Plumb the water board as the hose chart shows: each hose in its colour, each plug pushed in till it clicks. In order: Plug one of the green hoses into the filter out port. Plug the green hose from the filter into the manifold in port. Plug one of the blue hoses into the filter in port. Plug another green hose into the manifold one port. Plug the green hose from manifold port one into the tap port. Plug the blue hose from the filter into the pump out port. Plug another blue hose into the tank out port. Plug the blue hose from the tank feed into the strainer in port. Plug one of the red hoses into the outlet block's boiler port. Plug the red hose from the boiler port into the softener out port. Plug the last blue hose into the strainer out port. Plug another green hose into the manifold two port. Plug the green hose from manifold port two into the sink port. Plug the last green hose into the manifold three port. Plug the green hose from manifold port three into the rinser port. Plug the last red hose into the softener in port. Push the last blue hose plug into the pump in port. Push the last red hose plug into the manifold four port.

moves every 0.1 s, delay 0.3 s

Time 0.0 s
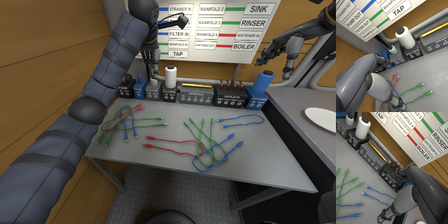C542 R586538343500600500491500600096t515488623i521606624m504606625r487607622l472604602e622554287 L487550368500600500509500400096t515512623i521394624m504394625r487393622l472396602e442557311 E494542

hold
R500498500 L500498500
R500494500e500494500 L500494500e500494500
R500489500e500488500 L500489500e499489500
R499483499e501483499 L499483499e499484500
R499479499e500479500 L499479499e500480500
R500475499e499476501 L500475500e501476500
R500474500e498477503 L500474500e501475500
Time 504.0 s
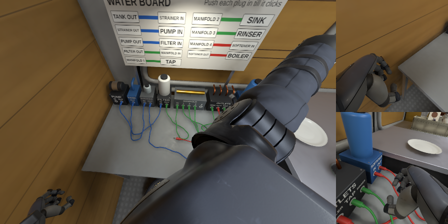C555 R605652349512586549599488496014t518527607i518568608m506543574r490540566l479539560e600543326 L401640248522587545590500457014t517473606i517433608m507457575r490460566l478461559e439610140 E457554

R438493486500497503500
R439493486500496503500
R442493487501496502500
R458495490501497501500
R476497494500499501500
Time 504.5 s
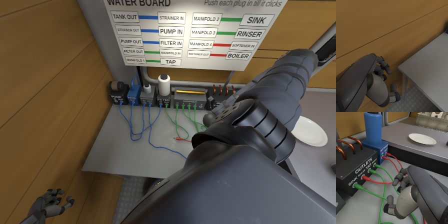C555 R575648342506587550600492502014t518527607i518568608m506543574r490540566l479539560e597554330 L401640248522587545590500457014t517473606i517433608m507457575r490460566l478461559e439610140 E457554

R484499496500499501500
R486499497500499501500e491510505
R486499497500499501500e490509506
R485499496500499501500e485506510
R484499496e479503515
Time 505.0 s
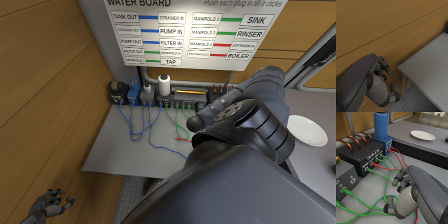C555 R555645337502586550600494506014t518527607i518568608m506543574r490540566l479539560e591569334 L401640248522587545590500457014t517473606i517433608m507457575r490460566l478461559e439610140 E457554

R485498497500499501500e475497518
R482497496e468496521
R473496494500499501500e455497525
R466495492500498501500e446498525
R462494492500498501500e443499520
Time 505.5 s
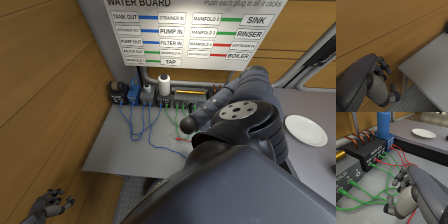C555 R546645335499587550600496508014t518527607i518568608m506543574r490540566l479539560e581571340 L401640248522587545590500457014t517473606i517433608m507457575r490460566l478461559e439610140 E457554

R455493490500497501500e439501516
R452493488499497501500e436500511
R457494489499498501500e445499505
R467496492500498502500e458495502
R483498496e478495501
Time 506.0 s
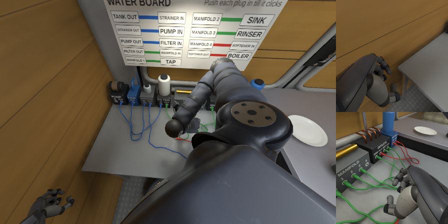C555 R527642331495586550599498512014t518527607i518568608m506543574r490540566l479539560e552571352 L401640248522587545590500457014t517473606i517433608m507457575r490460566l478461559e439610140 E457554

hold
R501500500
hold
hold
B500500494
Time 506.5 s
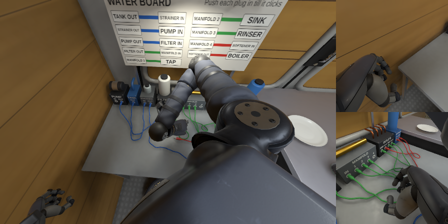C555 R513639328493586550599500515014t518527607i518568608m506543574r490540566l479539560e534569354 L401640248522587545590500457014t517473606i517433608m507457575r490460566l478461559e439610140 E457554

B500500482
B500500469
B500500458
R502500501 L501500502 B500500448
B500500440
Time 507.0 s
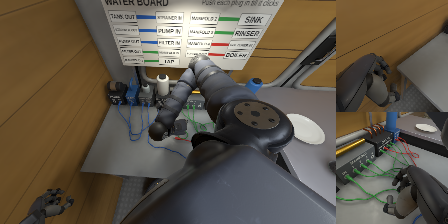C555 R513639328492586550599500515014t518527607i518568608m506543574r490540566l479539560e534569354 L401640248522587545590500457014t517473606i517433608m507457575r490460566l478461559e439610140 E457554

R501500500500501500500 B500500433
B500500428
B500500425
B500500425
B500500426
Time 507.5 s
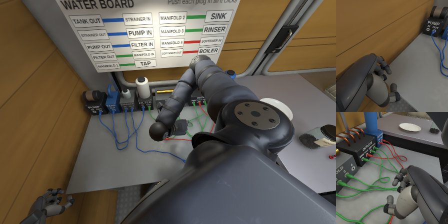C555 R513639328493586550599500514014t518527607i518568608m506543574r490540566l479539560e538569353 L401640249522587545590500457014t517473606i517433608m507457575r490460566l478461559e437611142 E457554

B500500428
B500500433
B500500440
B500500448
B500500458
